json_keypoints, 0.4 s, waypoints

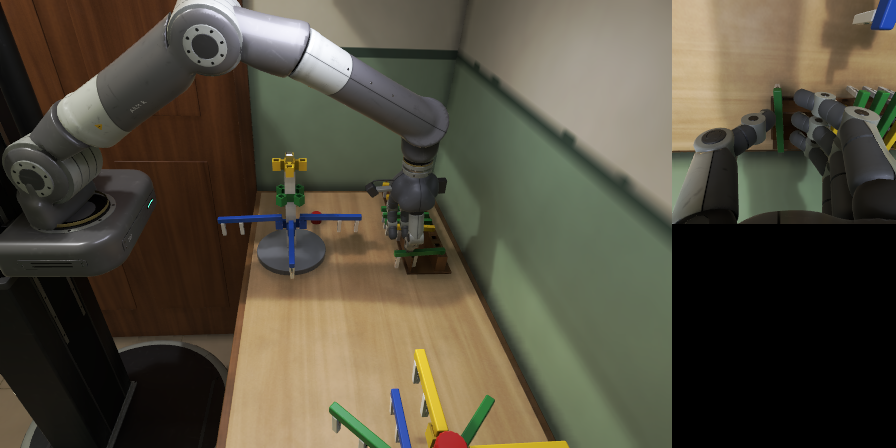R 743 41 112, 6 6 -100, -1 100 6, 19, tips 0 -22 176, 30 20 178, 0 20 178, -30 20 178. Base. Camera 514 -698 675, 7 81 -58, 100 -6 4
{"arm": {"points": [736.3, 34.0, 231.9, 743.5, 22.0, 111.2, 743.0, 60.5, 113.5], "thumb": [0.0, -22.3, 176.2], "index": [30.3, 20.3, 178.0], "middle": [0.0, 19.6, 178.4], "ring": [-30.3, 19.8, 178.4]}, "base": [0.0, 0.0, 0.000]}

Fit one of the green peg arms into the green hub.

{"arm": {"points": [735.3, 35.5, 225.7, 744.1, 22.8, 105.1, 743.5, 61.8, 107.3], "index": [30.3, 21.2, 178.9], "middle": [0.0, 19.8, 178.3], "ring": [-30.3, 19.0, 178.4]}, "base": [-0.1, 0.0, 0.000]}
